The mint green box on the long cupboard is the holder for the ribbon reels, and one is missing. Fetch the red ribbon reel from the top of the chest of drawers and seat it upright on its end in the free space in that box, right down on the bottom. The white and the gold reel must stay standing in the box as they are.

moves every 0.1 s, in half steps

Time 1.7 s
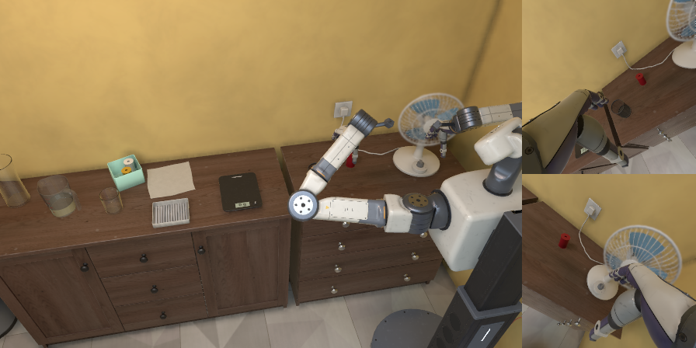C543 R661761574500600500482500598096t515488623i521606624m504606625r487607622l472604602e748720566 L572746550500600500518500402096t515512623i521394624m504394625r487393622l472396602e525740476

hold
Lm500502500
Li498500500m500519499r500511501l500502501
Li496500500m500544485r500542494l502524507
Li495500500m501556462r502564467l506554496
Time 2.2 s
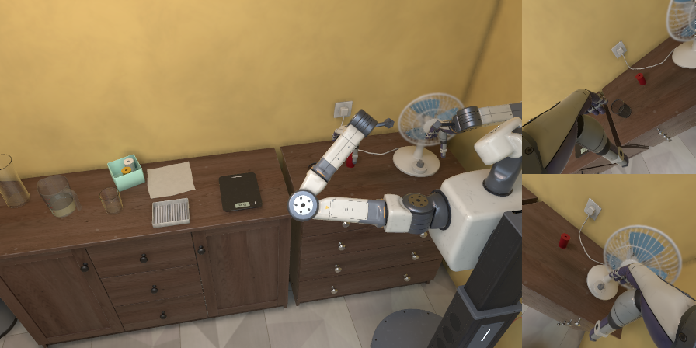C543 R661761574500600500482500598096t515488623i521606624m504606625r487607622l472604602e748720566 L572746550500600500518500402087t515512623i518395624m504426618r487420621l473409608e525740476

Lm502543456r503553448l507562468
Li498500500m502519467r502525453l504539454
Lr501504475l502513464
Lm501501493
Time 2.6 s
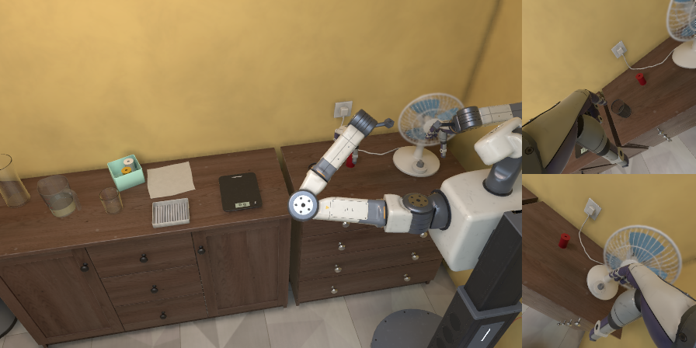C543 R661761574500600500482500598096t515488623i521606624m504606625r487607622l472604602e748720566 L572746550500600500518500402072t515512623i516395624m506456578r490460568l478461564e525740476

Lt500499500i500501500m500500496r500500497l501500494
L505504516500506502500t500488501i500511501
L516512543502514506500t500488501
L527522571504524508500t500485501i500515501
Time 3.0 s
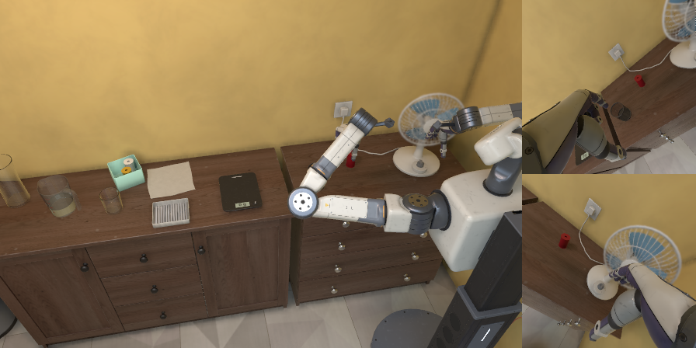C543 R661761573500600500482500598096t515488623i521606624m504606625r487607622l472604602e748720566 L574747555498600501512501401056t515501624i516405625m506456575r490460566l479461560e525740479

L536530594506532510500t500497501i500504501l500500499
L537538604505536512500t500484501i500517501m500500498r500499498l500500498
L539544606505536514500t500495500i500504500m500500499r500499500l500500499
L537550604505536514500t501482499i501517499m500500498r500500499l500500499
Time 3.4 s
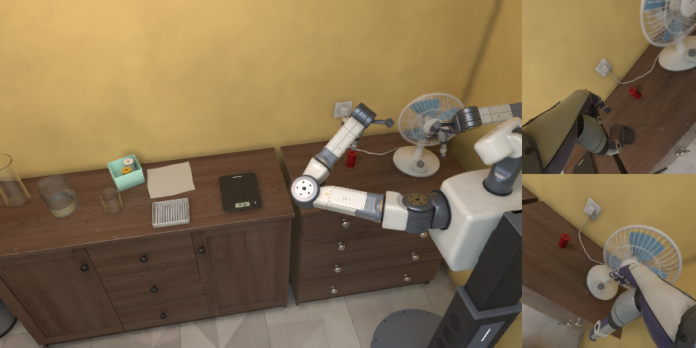C543 R661761574500600500482500598096t515488623i521606624m504606625r487607622l472604602e748720566 L581755576490599505487503401038t515490625i516418626m506456573r490459565l479461559e529745496

L537554602507538514500t500503499i500496499m500500501r500500501l500500501
L535560598507538512500e531526560
L533564596507538512500i499491500e530526551
L532570592507538512500
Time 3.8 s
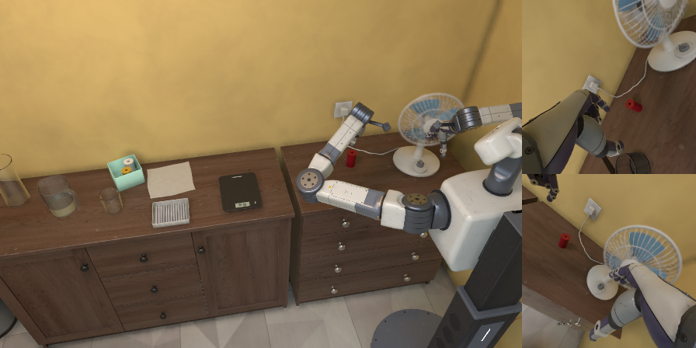C543 R661761574500600500482500598096t515488623i521606624m504606625r487607622l472604602e748720566 L587767596483598512461504408042t515492624i515414625m506456574r490460566l478461560e535750509

L532576588507538514500
L530584582507538514500
L526590575507536514500
L525594569507536512500
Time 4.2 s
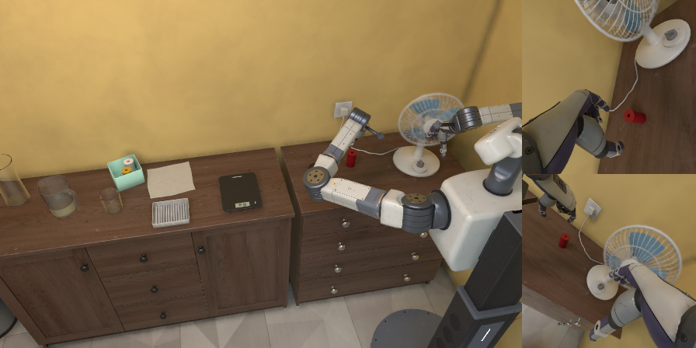C543 R661761574500600500482500598096t515488623i521606624m504606625r487607622l472604602e748720566 L593784612477595520439502421043t515493624i515414626m506456574r490460566l478461560e543758518

L521594561507536512500
L516584549506532510500
L510568535506524508500
L507540518504514504500
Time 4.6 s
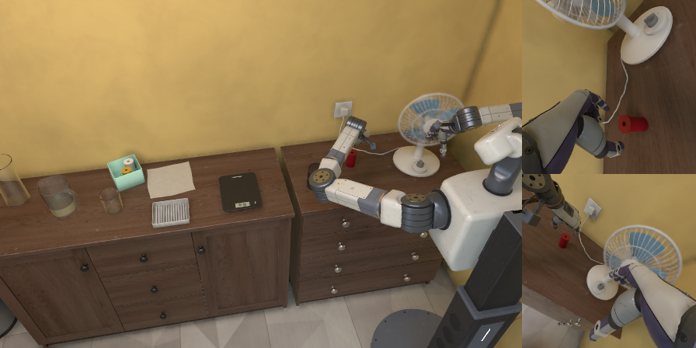C543 R661761574500600500482500598096t515488623i521606624m504606625r487607622l472604602e748720566 L596800622476593528424500435043t515493624i515414626m506456574r490460566l478461560e549764523

L504518506
hold
hold
hold
L504516502t500495500i500504500
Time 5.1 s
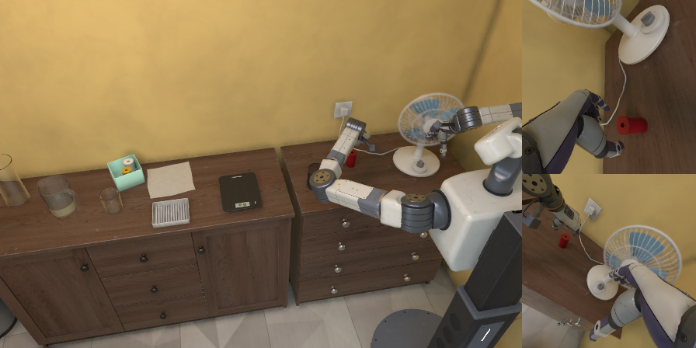C543 R661761574500600500482500598096t515488623i521606624m504606625r487607622l472604602e748720566 L596801622476593529423500436043t515493624i515414626m506456574r490460566l478461560e550765523

L506530504
L504540506t500499500i500499500e506510502
L498538510t500489499i500510499m500500499r500500499l501500499
L494534510t500501500i500501500m500501500r500501500l501500500
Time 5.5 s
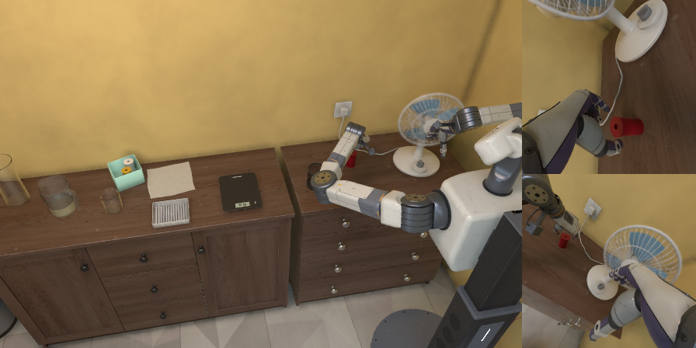C543 R661761574500600500482500598096t515488623i521606624m504606625r487607622l472604602e748720566 L596807624476593528423500436037t515488624i515417626m506456574r490460566l478461560e551767524

L492530508t501487499i501515499m500500498r500500498l501500499
L494522506t500504500i500497500m500500501r500500501l500500501
L496514506
L498508504i499492500m500500501r500500501l500500501
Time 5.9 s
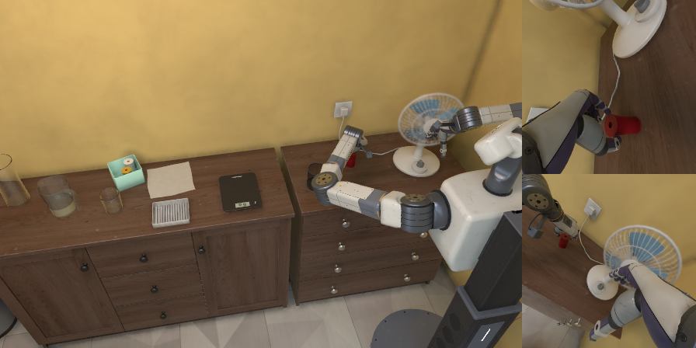C543 R661761574500600500482500598096t515488623i521606624m504606625r487607622l472604602e748720566 L595812625476593529423500436031t515485624i515421625m506456574r490460566l479461560e552769524

Li500497500
hold
hold
Lt500488500i500512500
hold
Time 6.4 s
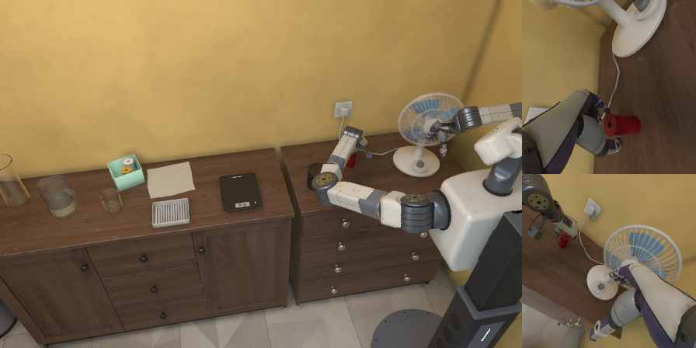C543 R661761574500600500482500598096t515488623i521606624m504606625r487607622l472604602e748720566 L595813625476593529423500436028t515483624i515424625m506456574r490460566l479461560e552769524

Lt500496500i500505500
Lt500494499i500505499m500500499r500500499l500500499
Lt501487497i502513497m500500497r500500497l500500497
Lt501478495i502520495l501500497
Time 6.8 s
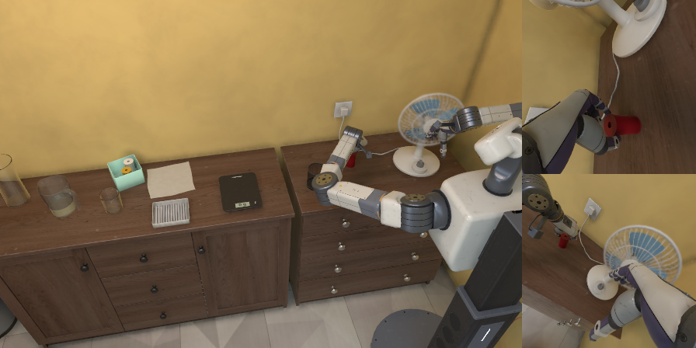C543 R661761574500600500482500598096t515488623i521606624m504606625r487607622l472604602e748720566 L595813625476593529423500436024t515480624i515426625m506456572r490460565l478461558e552769524

L500488500m500500497r500500497
L500468500t501479495i502521495m500500497r500500497l501499497
L496442500500494500500m500500497
L488418499500482500500m500500497r500500497
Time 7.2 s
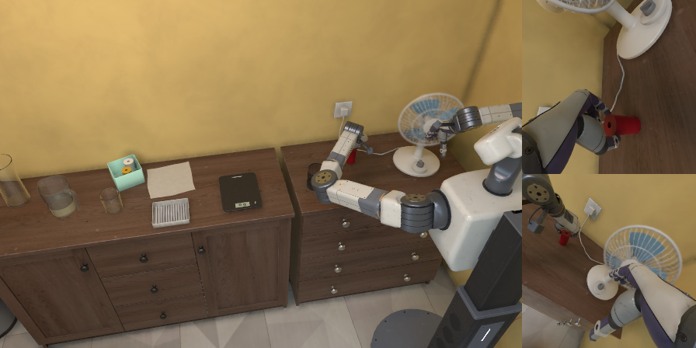C543 R661761574500600500482500598096t515488623i521606624m504606625r487607622l472604602e748720566 L594805625475593528425500434023t515479624i515427625m506456569r490460561l479460555e551767524

L468406498500470500500m500500497r500500497l500500498
L444406495500464500500
L420420494500462500500t502479495m500500497r500499497l500500498
L404436491500460500500e473462483
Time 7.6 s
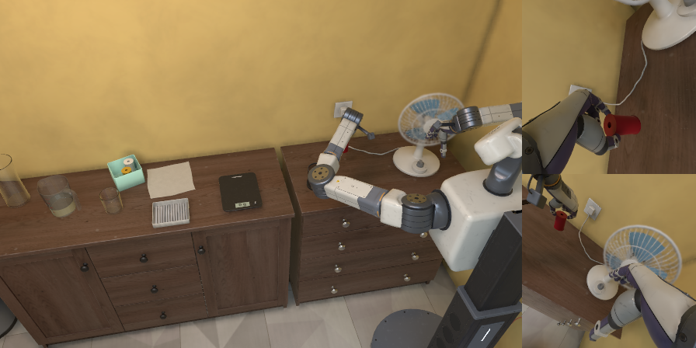C543 R662761574500600500482500598096t515488623i521606624m504606625r487607622l472604602e748720566 L582787624469593521444500417023t515479624i515427625m506456565r490460558l479460553e547760523

L394452491500460500500m500500497l500499498e471466477
L388464493500460502500
L386474493500460502500m500499498r499499499
L386482493500460500500
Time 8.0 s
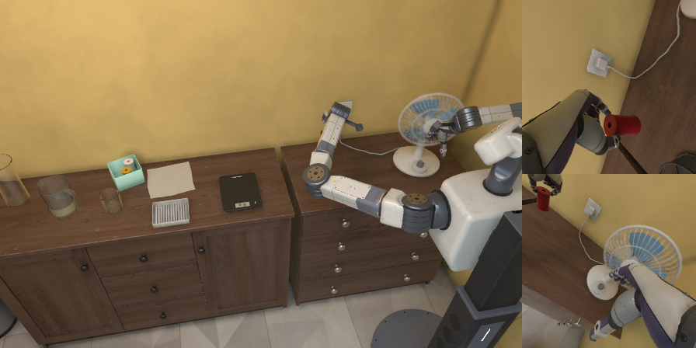C543 R661761574500600500482500598096t515488623i521606624m504606625r487607622l472604602e748720566 L559780621464593512469500405023t515479624i515427625m506456563r490459557l478459551e542754519

L382490490500460500500
L382494490500460500500r500499499l500499499
L382498490500460502500
L382500490500460502500
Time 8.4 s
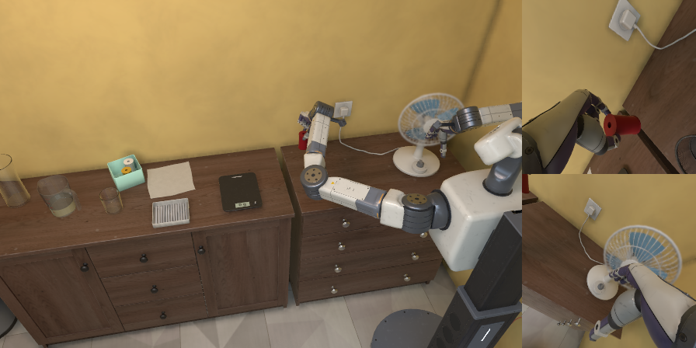C543 R661761574500600500482500598096t515488623i521606624m504606625r487607622l472604602e748720566 L535780619463593501497500400023t515479624i515427625m506455562r490458556l478458551e540753515

L390502493500462502500e496486496
L406504494500468500500
L434502495500478500500
L468502498
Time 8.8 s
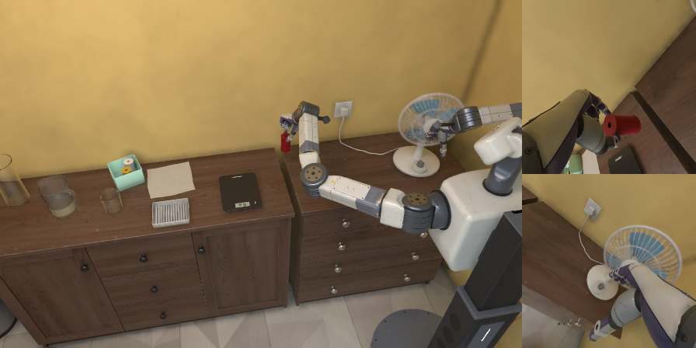C543 R661761574500600500482500598096t515488623i521606624m504606625r487607622l472604602e748720566 L518780617464593493517500401023t515479624i515427625m506455562r490458556l478458550e539751515

L494500500500498502500
L502500500
hold
hold
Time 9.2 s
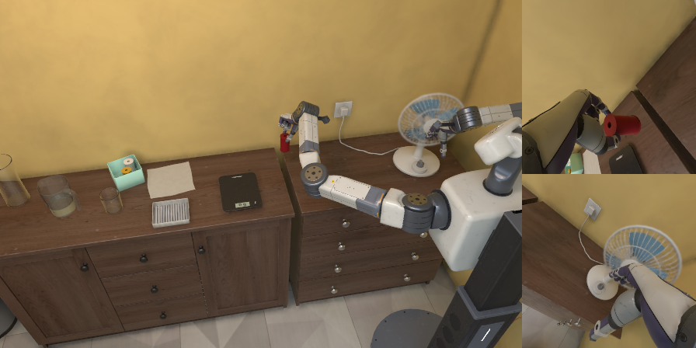C543 R661761574500600500482500598096t515488623i521606624m504606625r487607622l472604602e748720566 L518780617463593493517500401023t515479624i515427625m506455562r490458556l478458550e540751516

B500503500
B500508499
B500514498
B500519497
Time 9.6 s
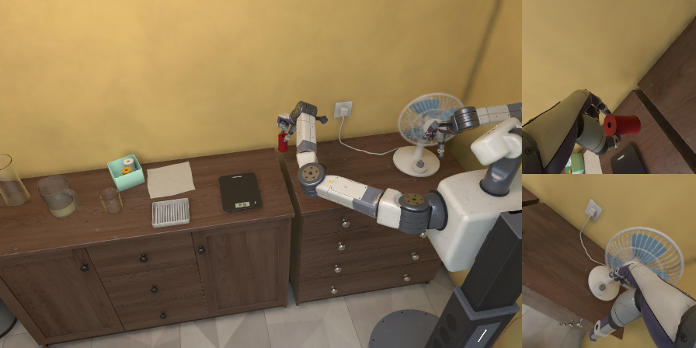C543 R658761573500600500482500598096t515488623i521606624m504606625r487607622l472604602e745720565 L515780617463593493517500401023t515479624i515427625m506455562r490458556l478458550e537751515

B500525497
B500530497
L498500500 B500535496
B500540495
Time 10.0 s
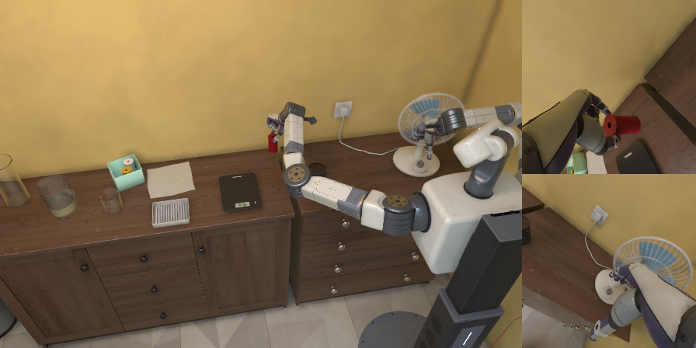C543 R646761571500600500483500599096t515488623i521606624m504606625r487607622l472604602e734720562 L503780616463593494516500401023t515479624i515427625m506455562r490458556l478458550e525751514

B500545494
B499549494
B499552493
B499557493
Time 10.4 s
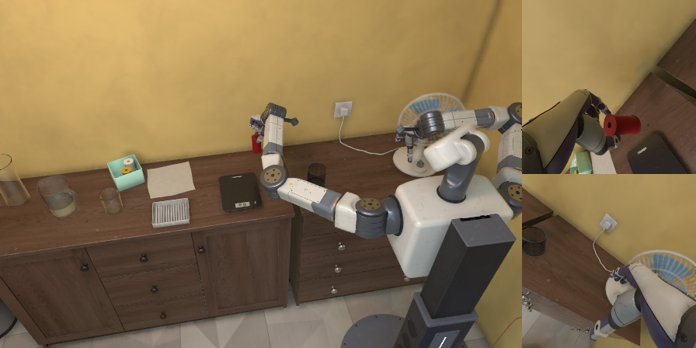C543 R626761567500600500485500599096t515488623i521606624m504606625r487607622l472604602e715720557 L485780615463593495514500401023t515479624i515427625m506455562r490458556l478458550e505751513

B498560492
B498563492
B498566492
B497568492
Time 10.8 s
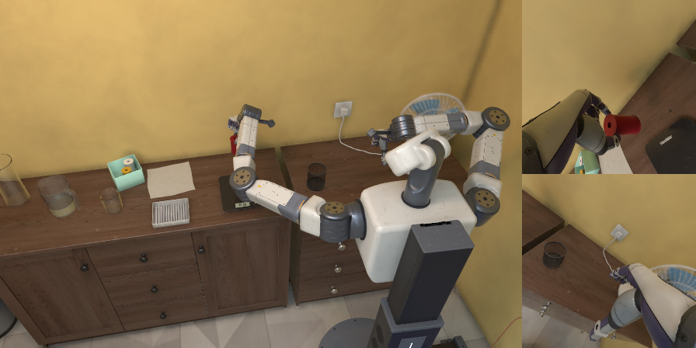C543 R601761562500600500488500599096t515488623i521606624m504606625r487607622l472604602e690720551 L461780614463593495511500401023t515479624i515427625m506455562r490458556l478458550e480751512

B496571491
B496572491
B496573491
B495575490
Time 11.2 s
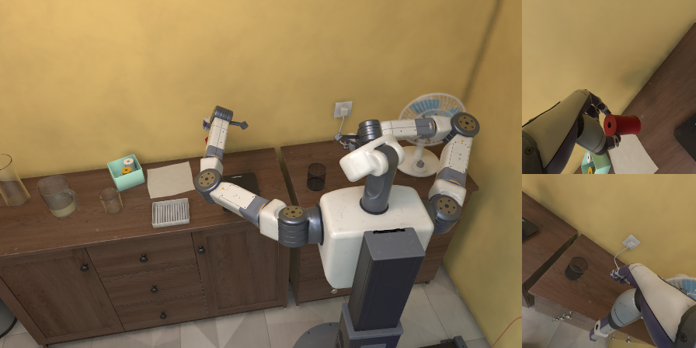C543 R577761557500600500490500600096t515488623i521606624m504606625r487607622l472604602e662720543 L438780612462593496509500400023t515479624i515427625m506455562r490458556l478458550e451751510

B494574490
B493573491
B493573491
B493572491
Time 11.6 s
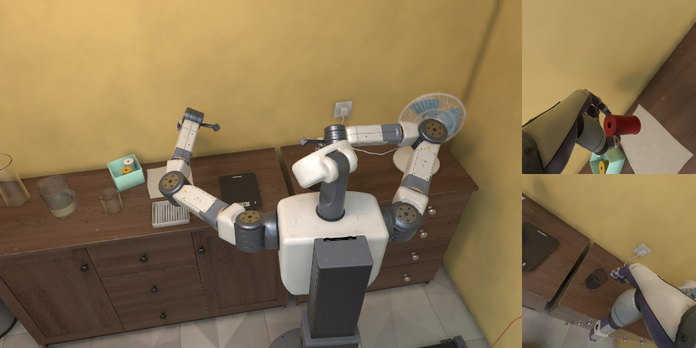C543 R545761551500600500493500600096t515488623i521606624m504606625r487607622l472604602e633720535 L408780610462593498506500400023t515479624i515427625m506455562r490458556l478458550e421751507

B493571491
B492569491
B492566492
B492564492
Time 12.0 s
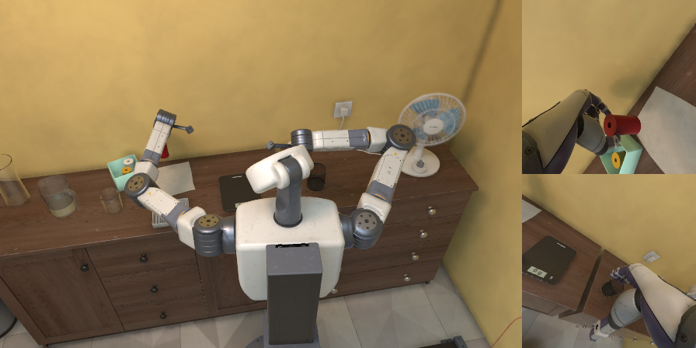C543 R518761545500600500496500600096t515488623i521606624m504606625r487607622l472604602e606720527 L382780608462593499503500400023t515479624i515427625m506455562r490458556l478458550e393751505

B492561492
B492556493
B492552493
B493549494
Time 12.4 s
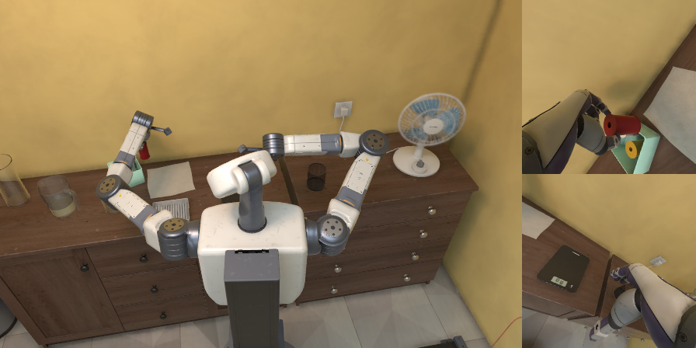C543 R497761541500600500498500600096t515488623i521606624m504606625r487607622l472604602e583720520 L362780607462593499501500400023t515479624i515427625m506455562r490458556l478458550e370751504

B493545494
B493540495
B494535496
B495530496
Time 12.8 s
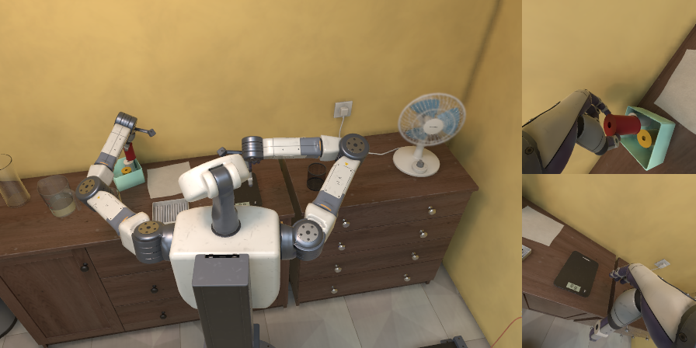C543 R481761538500600500500500600096t515488623i521606624m504606625r487607622l472604602e567720516 L348780605462593500499500400023t515479624i515427625m506455562r490458556l478458550e353751502

B496525497
B497519497
B498514498
B498508499
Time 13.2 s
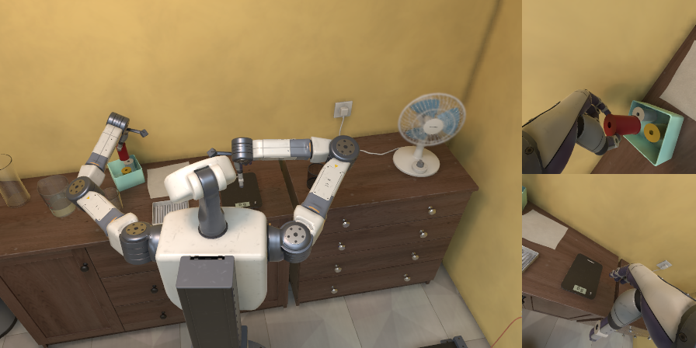C543 R475761537500600500500500600096t515488623i521606624m504606625r487607622l472604602e559720513 L342780605462593500499500400023t515479624i515427625m506455562r490458556l478458550e345751502

hold
hold
hold
Lt501479495r500499500
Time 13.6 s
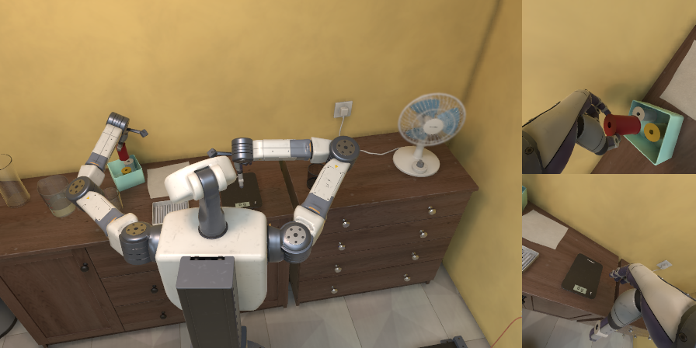C543 R475761536500600500500500600096t515488623i521606624m504606625r487607622l472604602e558720513 L342780605462593500499500400023t515479624i515427625m506455562r490458556l478458550e344751502

hold
hold
hold
hold
